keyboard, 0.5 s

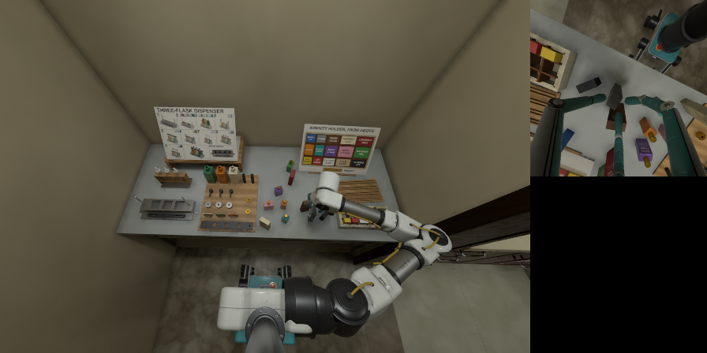R 235 966 357, 0 100 0, -99 0 12, 37, tips 0 -34 199, 17 10 199, -17 10 199. Base. Camera 1100, 0 87 50, 100 0 0

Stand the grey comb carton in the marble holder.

> f15 w1 x1
